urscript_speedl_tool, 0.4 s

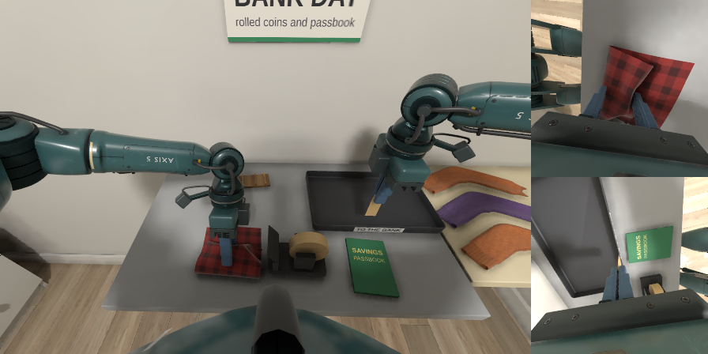R 238 352 312, 0 100 0, -4 0 -100, 1. L -79 460 246, -2 92 -39, 5 39 92, 46. Base. Camera 1268, 0 69 73, 100 0 0

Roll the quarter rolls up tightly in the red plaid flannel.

speedl(in_tool([0.000, 0.000, 0.000, 0.00, 0.00, 0.00]), a=5) # right
rq_move(255) # right
speedl(in_tool([0.000, -0.016, 0.009, -0.04, 0.00, 0.00]), a=5) # left
rq_move(142) # left
set_base([0.000, 0.000, 0.000])
